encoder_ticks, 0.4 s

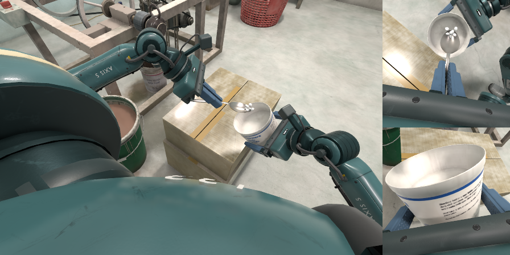R joints 39 17 -58 95 -130 52 -41, 479 90 506, 31 71 -63, 92 -5 39, 103. L joints 7 59 -6 126 -95 66 -26, 408 211 606, 36 -64 -68, -87 -49 1, 6. Torso joints 43. Camera 88 46 962, 47 37 -80, 62 -79 0
2489,2242,1391,3131,570,2635,1580,103,2126,2717,1980,3477,972,2804,1751,6,43

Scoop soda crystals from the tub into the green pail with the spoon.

2489,2242,1392,3132,570,2635,1581,98,2116,2730,2003,3479,992,2807,1747,0,43
